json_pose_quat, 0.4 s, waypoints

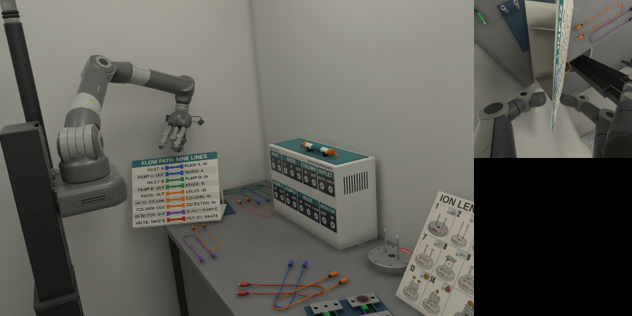R 456 398 280, -30 -13 -94, -49 -83 27, 22, tips 0 -24 158, 30 125 157, 0 22 160, -30 125 157. Base. Camera 2 -1414 689, 36 90 -25, 91 -40 -11
{"arm": {"position": [0.456, 0.398, 0.280], "rotation": [0.106, 0.947, -0.276, -0.128], "gripper": 0.022, "thumb": [0.000, -0.024, 0.158], "index": [0.030, 0.125, 0.157], "middle": [0.000, 0.022, 0.160], "ring": [-0.030, 0.125, 0.157]}, "base": [0.000, 0.000, 0.000]}

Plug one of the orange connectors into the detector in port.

{"arm": {"position": [0.471, 0.333, 0.281], "rotation": [0.118, 0.976, -0.143, -0.112], "gripper": 0.012, "thumb": [0.000, -0.019, 0.158], "middle": [0.000, 0.017, 0.160]}}
